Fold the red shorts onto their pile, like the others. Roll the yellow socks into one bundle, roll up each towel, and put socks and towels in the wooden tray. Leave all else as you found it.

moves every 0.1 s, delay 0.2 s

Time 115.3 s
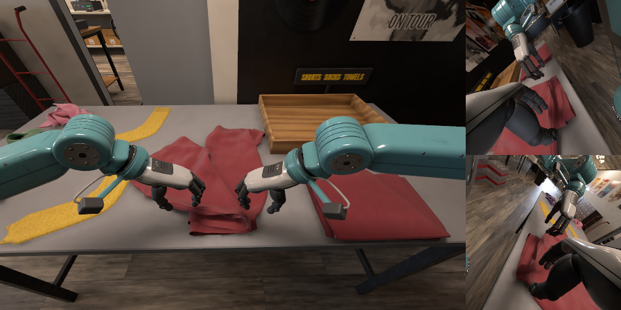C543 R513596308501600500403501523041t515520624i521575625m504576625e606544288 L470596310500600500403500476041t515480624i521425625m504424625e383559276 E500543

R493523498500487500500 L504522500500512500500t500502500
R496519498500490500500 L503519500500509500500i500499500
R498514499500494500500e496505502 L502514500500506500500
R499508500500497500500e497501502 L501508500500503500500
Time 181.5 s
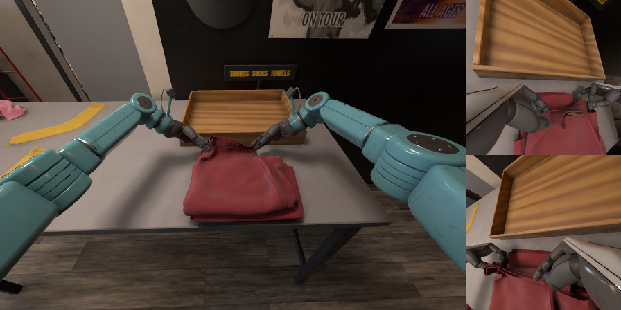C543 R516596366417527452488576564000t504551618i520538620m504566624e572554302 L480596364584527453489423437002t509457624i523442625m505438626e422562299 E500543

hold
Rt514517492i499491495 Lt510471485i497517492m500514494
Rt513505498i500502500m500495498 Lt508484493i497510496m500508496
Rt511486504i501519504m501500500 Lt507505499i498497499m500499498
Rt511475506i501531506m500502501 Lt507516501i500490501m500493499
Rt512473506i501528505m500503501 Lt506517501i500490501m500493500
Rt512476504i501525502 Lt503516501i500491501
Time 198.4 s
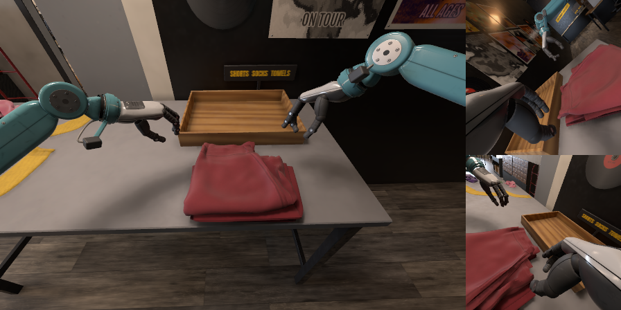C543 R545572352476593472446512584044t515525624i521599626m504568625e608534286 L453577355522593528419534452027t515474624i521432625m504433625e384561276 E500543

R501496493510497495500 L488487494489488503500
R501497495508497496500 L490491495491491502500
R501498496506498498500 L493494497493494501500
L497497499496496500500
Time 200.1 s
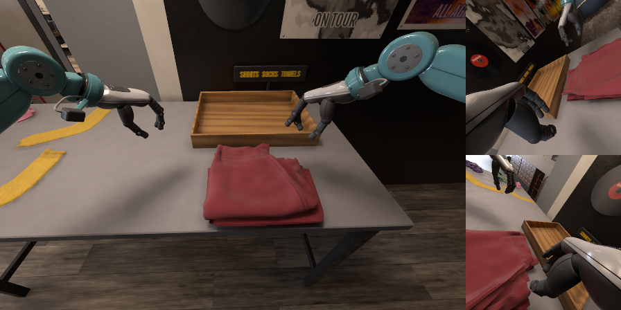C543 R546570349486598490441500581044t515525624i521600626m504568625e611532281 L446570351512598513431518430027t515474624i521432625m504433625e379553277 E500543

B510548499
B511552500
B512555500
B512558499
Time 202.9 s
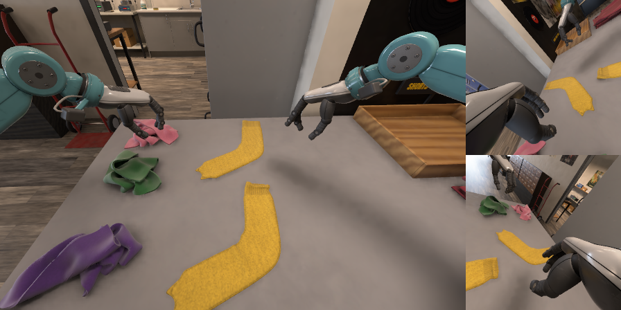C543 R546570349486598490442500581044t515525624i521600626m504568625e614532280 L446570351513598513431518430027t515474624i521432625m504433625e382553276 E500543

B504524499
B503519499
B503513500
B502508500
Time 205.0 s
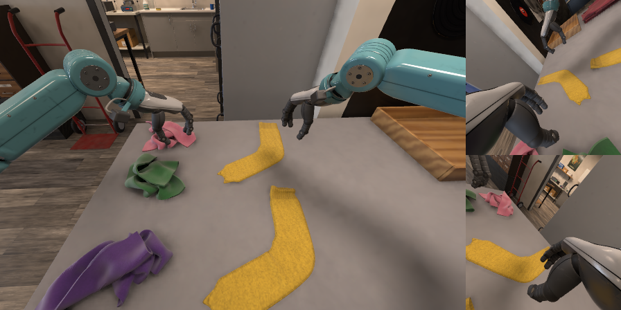C543 R542577360493600497469501595049t515516624i521583626m504577625e605531288 L463577353505600505424507435046t515484624i521423625m504423625e394555288 E500543

R492525518501514497500t500499500m500501500e476504515 L535525503498505503500
R493527518501513497500i500496499m500501500 L535527502499506502500
R494529516501511498500i500496500 L535528502500506501500
R494530515501510499500t500499500 L533530501500505500500
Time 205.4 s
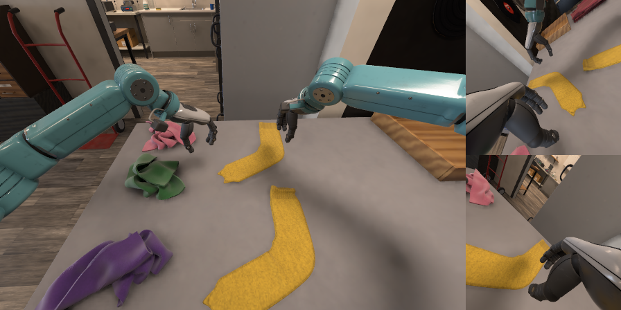C543 R539588370499600499493501600047t515517624i521581626m504578625e593533296 L480588354500600500419500442046t515484624i521423625m504423625e409559296 E500543

R495531514501509500500 L531531501500504500500
R496532511501507500500 L528532501500504500500e522511504
R497527508500505500500 L522527501501504499500
R498520505500503500500 L515519501
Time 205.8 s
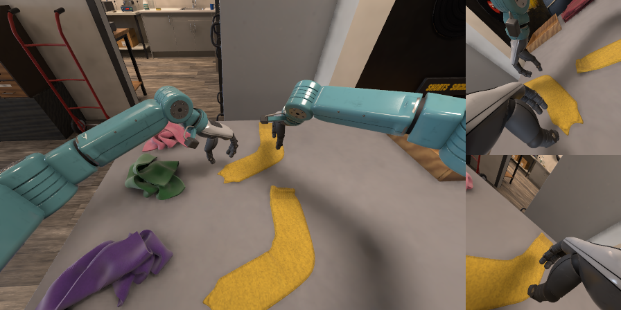C543 R537601376500600500508500600046t515516624i521578626m504578625e585541300 L494601354499600499415499448046t515484624i521423625m504423625e420564298 E500543

R499510503 L507510500500501500500
L503504500
R500500500
hold
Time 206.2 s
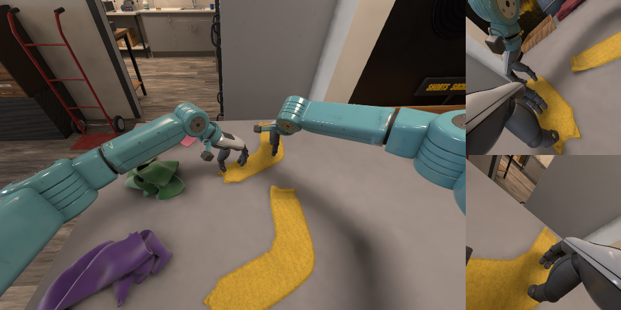C543 R536608378500600500511500599046t515516624i521578626m504578625e582544301 L499608355500600500413499451046t515484624i521423625m504423625e424566298 E500543

hold
R500502500 L500501500
R500504500e499498500 L500503500
R500505500 L500505500
R500504500 L500505500
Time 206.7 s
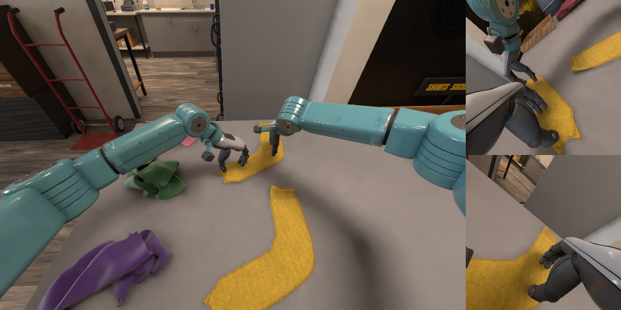C543 R536609378500600500511500599046t515516624i521578626m504578625e582544301 L499609355500600500413500451046t515484624i521423625m504423625e424566298 E500543

R500504500 L500504500
R500505500 L500504500
R500505500 L500505500
R500505500 L500505499
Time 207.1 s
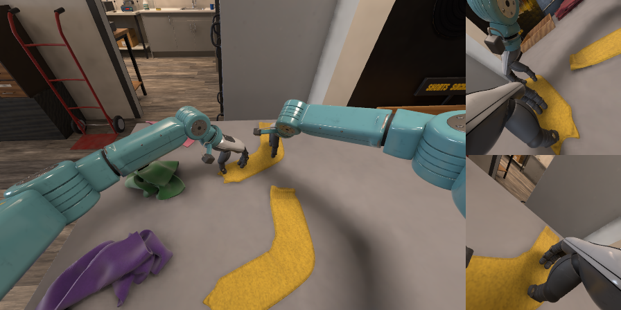C543 R536611378500600500511500599046t515516624i521578626m504578625e582544301 L499611355500600500413500451046t515484624i521423625m504423625e424567298 E500543

R500505500 L500505499
R500500500 L500500501
Ri501499499 L500500501
Lm501499500
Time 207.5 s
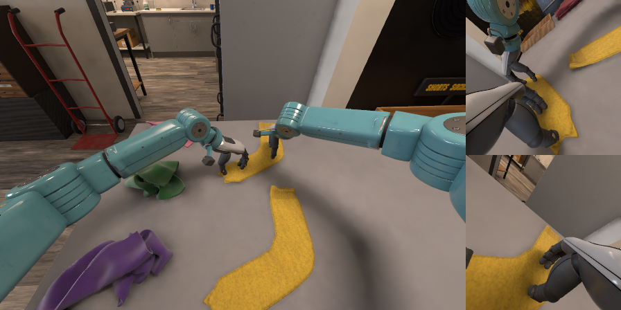C543 R536612378500600500511500599046t515516624i521578626m504577625e581545301 L500612355500600500413500451046t515484624i521423625m504423625e424568298 E500543

hold
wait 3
R500501500 L500501499
R500502500i500501501 L500502499
R500503500m500500501 Li500500501m499499501
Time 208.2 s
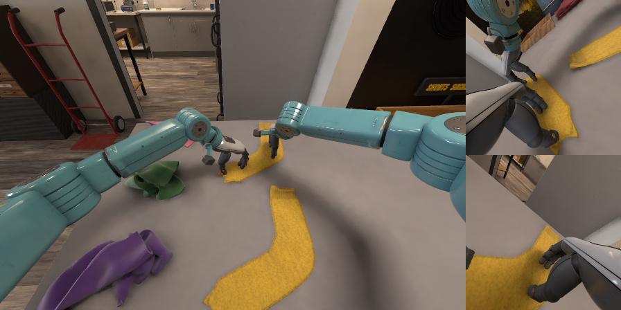C543 R536611378500600500511500599046t515516624i522577625m504577625e581545301 L500612355500600500413500451046t515484624i521423625m505423625e424568298 E500543

L499503500500500500500
Ri499500500
hold
hold
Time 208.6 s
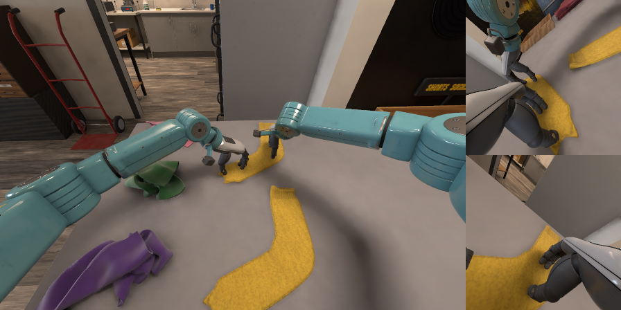C543 R536612378500600500511500599046t515516624i522577626m504577626e581545301 L500612355500600500413500451046t515484624i521423626m504422625e424568298 E500543

Rt500505500i500495500m500495500 Lt500495500i500507499m500505500
hold
Ri500495500m500494500 Lm500506499
Rt500504500i500495500m500495500 Lt500496500i500505500m500505500
Rt500504500i500495500m500495500 Lm500505500
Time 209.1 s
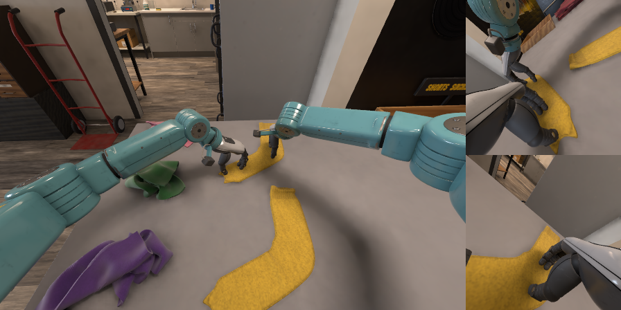C543 R536612378500600500511500599039t515519624i521573625m504573625e581545301 L500612355501600500413501451038t515480624i521428625m504427625e424568298 E500543

Rt500504500i500495500m500495500 Lt500496500i500504500m500504500
Rt500505500i500495500m500495500 Lt500496500i500505500m500505500
R501504500t500505500i500495500m500495500 Lt500496500i500505500m500505500
Rt500505500i500494500m500495500 L499504501t500496500i500505500m500505500
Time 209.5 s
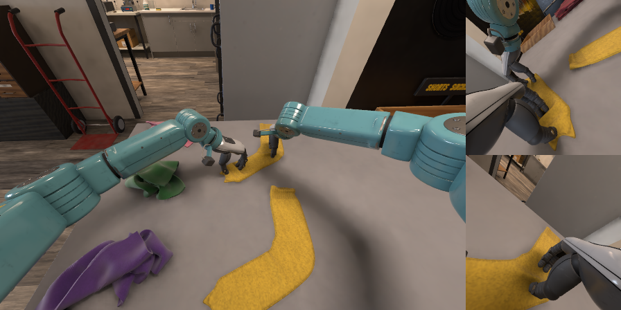C543 R536612378500600500511500599031t515522625i521568626m504567625e581545301 L500612355500600500413501451030t515477624i521431625m504432625e424568298 E500543

R501503500t499506500i500494500m500495500 Lt500496500i500506500m500505500
Rt499506500i500494500m500495500 L499504500t500496500i500506500m500505500
Rt499507500i500494500m500495500 Lt500496500i500507499m500505500
Rt499507499i500494500m500495500 Lt500496500i500508499m500505500
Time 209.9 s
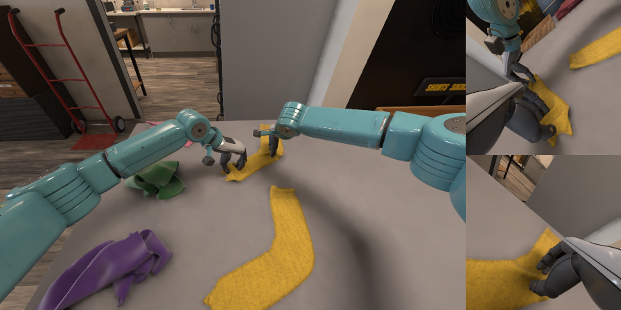C543 R536612378500600500511500599022t516525625i521562626m504561625e581545301 L500612355501600500413501451022t515473624i521435626m504436625e424568298 E500543

Rt499508499i500494500m500495500 Lt500496500i500507499m500505500
Rt499508499i500493499m500495500 Lt500496500i500501500m500506500
Rt499507499i500493499m500495500 L498503500t500495500m500506500
Rt499502500i500494499m500495500 L498504500t500495500m500506499
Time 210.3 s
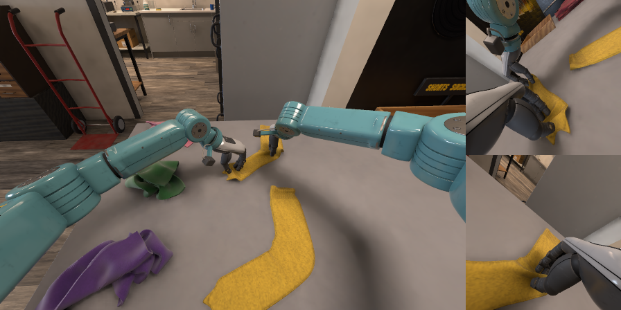C543 R536611378500600500511500599009t516530625i521554626m504554625e581545301 L500612355501600500413501451012t515468624i521440626m504442626e424568298 E500543

Rm500495500 Lt500495500m500502499
Rt499509498i500496499m500498499 Lt500495500
Rt500522493i499488495m500495497 Lt500495500
Rt502533486i498481490m501491494 Lt500495500
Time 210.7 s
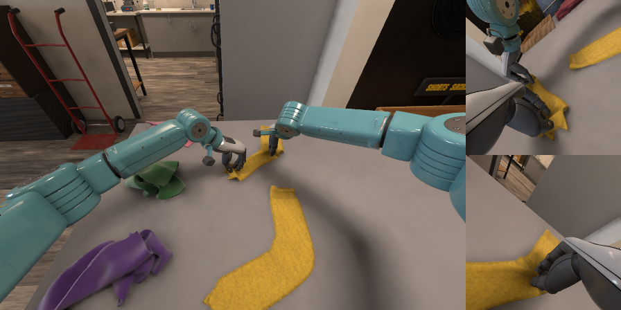C543 R536611378500600500511500599004t517531625i521549625m504549626e581545301 L500612355501600500413501451005t515463625i521439626m504445626e424568298 E500543

Rt503537484i497479489m501489494 Lt500494500
Lt500494499
Lt500494499
Lt501489496i499509497m501505498
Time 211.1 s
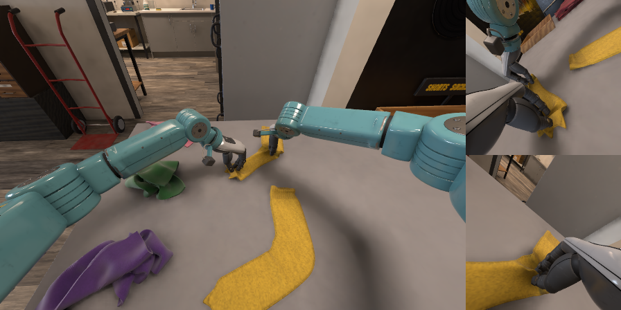C543 R536612378500600500511500599000t517534625i521549625m505548624e581545301 L500612355500600500413501451002t515458625i521439626m504444626e424568298 E500543

Ri497477488 Lt503478490i499517494m501509496
Lt504469483i499523490m501513494
Lt504470483
hold
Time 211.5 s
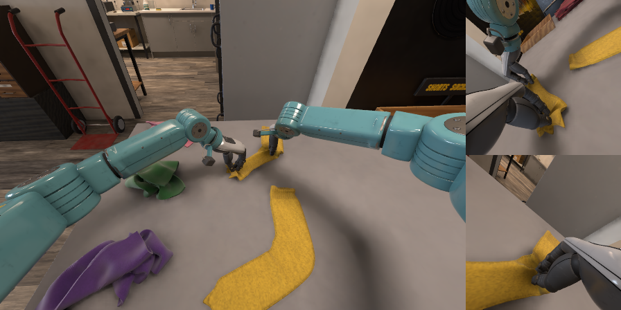C543 R535612378500600500511500599000t517534625i521549625m506548625e581545301 L500612355500600500413501451000t515455624i521442625m504444626e424568298 E500543

hold
Rt502535483 L499503500i495519491
L499502500
R502497501 L498497500
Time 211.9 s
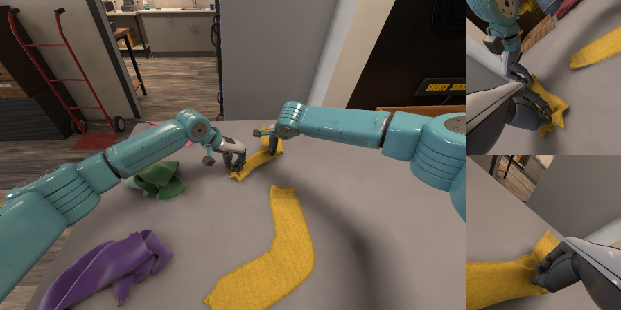C543 R535611378500600500511500599000t517534625i522549625m506548625e581545301 L500612355500600500413501451000t517454624i525443625m504446625e424568298 E500543

R502490502 L498489501i499520491
R502479502 L498478501
R502470500 L498470500
R501466500 L498467500
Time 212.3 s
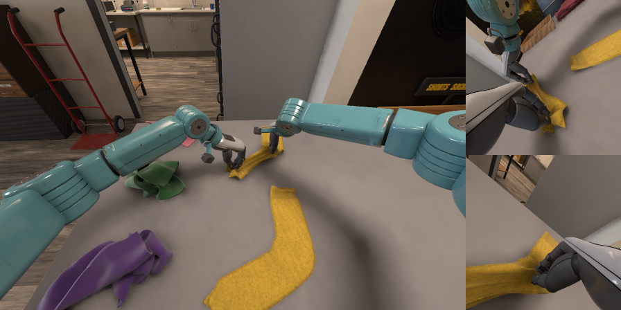C543 R536607378500600500511500599000t517534625i522549625m506548625e582543300 L499607355500600500413500451000t514454623i519442625m504446625e423566298 E500543

R500467501 L498467500
R500467501e500481499 L498467501
R500467500 L498467501
R499467499 L498467500
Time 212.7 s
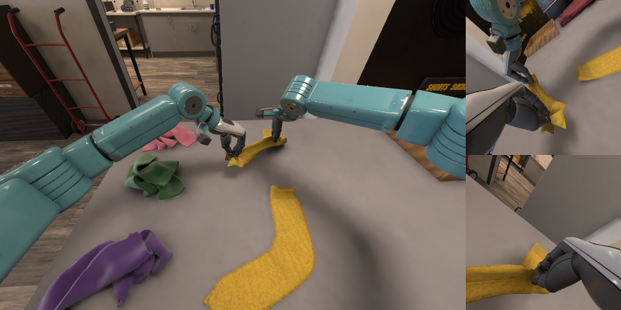C543 R536594378500600500511500599000t517534625i522549625m506548625e583538300 L499594355500600500413500451000t514454623i519442625m504446625e423561300 E500543

R499466500 L497467501
R498466500 L497467501
R498466500 L498467501e502479503
R498467500 L498467501e502478502
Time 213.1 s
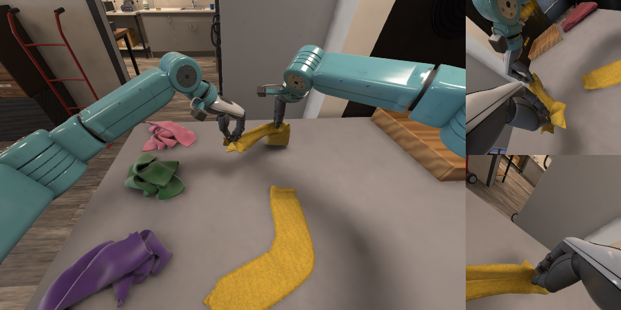C543 R535580378500600500511500599000t517534625i522549625m506548625e583531299 L498579355500600500413500451000t514454623i519442625m504446625e423554301 E500543

R497468500 L497468501
R497473500 L498474501
R498481499 L499482501
R499490500 L499490501
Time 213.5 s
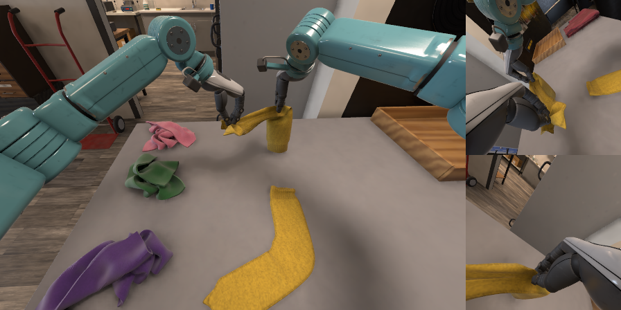C543 R534566378500600500511500599000t517534625i522549625m506548625e581525299 L497566356500600500413500451000t514454623i519442625m504446625e424545303 E500543

R499497500
hold
R500500500
hold
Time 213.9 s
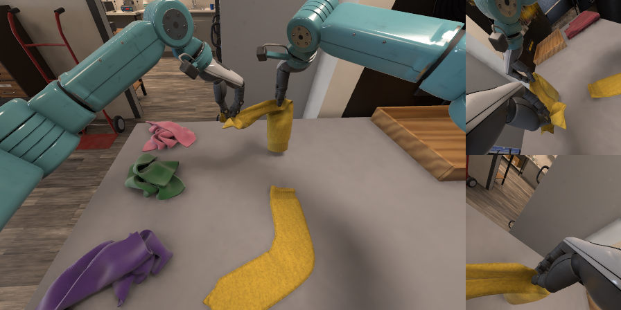C543 R534562378500600500511500599000t517534625i522549625m506548625e580522299 L496562356500600500413500451000t514454623i519442625m504446625e426542303 E500543

hold
hold
hold
hold
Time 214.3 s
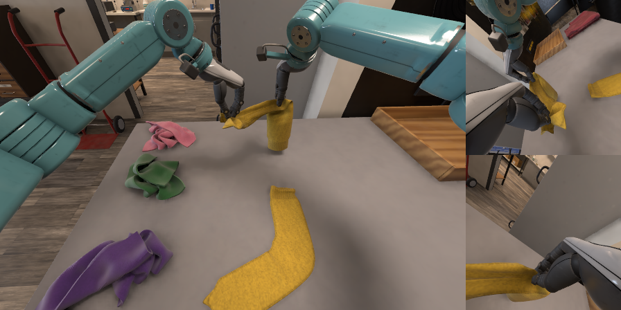C543 R534562378500600500511500599000t517534625i522549625m506548625e580522299 L496562356500600500413500451000t514454623i519442625m504446625e426542303 E500543

hold
B496500500
B485500500
B471500500
